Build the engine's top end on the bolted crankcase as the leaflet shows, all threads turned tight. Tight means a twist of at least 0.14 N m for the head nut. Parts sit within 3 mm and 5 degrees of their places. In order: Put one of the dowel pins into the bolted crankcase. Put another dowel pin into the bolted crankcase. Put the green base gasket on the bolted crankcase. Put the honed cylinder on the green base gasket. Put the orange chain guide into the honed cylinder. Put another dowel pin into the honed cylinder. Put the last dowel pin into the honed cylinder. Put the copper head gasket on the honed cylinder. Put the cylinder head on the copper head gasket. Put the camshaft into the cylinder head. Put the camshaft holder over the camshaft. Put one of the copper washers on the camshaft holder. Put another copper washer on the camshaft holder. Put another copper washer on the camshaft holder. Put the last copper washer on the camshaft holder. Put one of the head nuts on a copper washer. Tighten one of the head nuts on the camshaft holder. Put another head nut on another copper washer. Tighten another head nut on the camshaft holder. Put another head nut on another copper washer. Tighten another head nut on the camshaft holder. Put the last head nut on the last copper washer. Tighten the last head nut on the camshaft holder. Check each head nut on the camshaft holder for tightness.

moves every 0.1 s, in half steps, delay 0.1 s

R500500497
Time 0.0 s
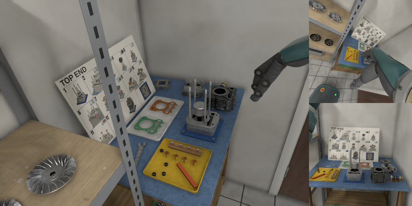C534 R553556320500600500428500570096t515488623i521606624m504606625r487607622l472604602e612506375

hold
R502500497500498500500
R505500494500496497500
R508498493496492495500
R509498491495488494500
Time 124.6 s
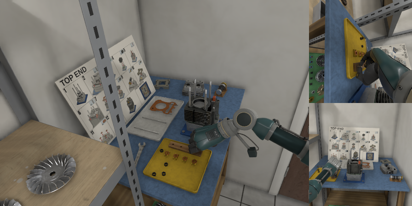C534 R525656394467584543410485459000t518536607i519554609m506543574r490540566l479539560e621628331

Rl501500497
Rt501504498i501497499m500500497r500500497
Rm500500497r500500497l500500497
Rm500500497
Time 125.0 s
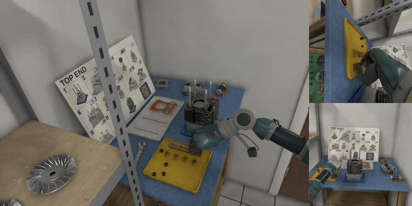C534 R525656394467584543410485459000t517536606i519553608m506544571r490540563l479539557e621628331

Rm500500497r500501498l500501498
Rm500500497r500501498
R498496500
R498490500r500501499l500501499
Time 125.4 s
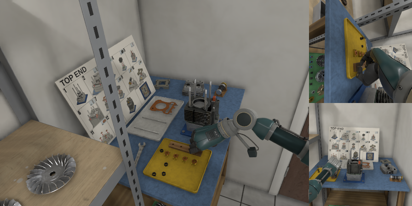C534 R525656394467584543410485459000t518536606i520553608m506544567r490541560l479540555e621628331

R500484498
R500482498
R500474500500496500500
R500460500500490500500e505492527
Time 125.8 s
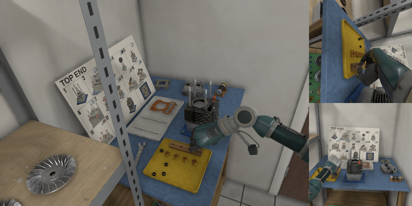C534 R525652394466584543410485459000t518536606i520553608m506544566r490542559l478541554e621628332

R507438505500482500500e510482544
R516414513500474500500e519468566
R528404523500470500500e521458579
R541406534500470500500e519456576
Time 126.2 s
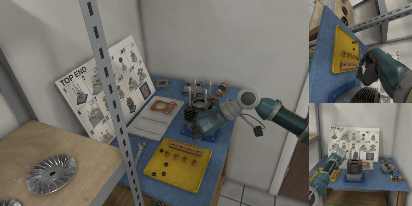C534 R527637396460583538417485446000t518536606i520553608m506544566r490542559l478541554e624623341

R555416544498468500500e516454572
R566430554498468500500
R570448563500468500500
R573464572500468500500
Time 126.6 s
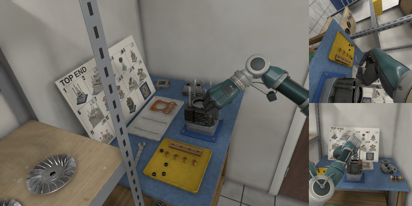C534 R539621406452583528432485428000t518536606i520553608m506544566r490542559l478541554e627614356

R569480583498470500500
R559500592498470498500
R536514586500472498500
R503524565500476498500
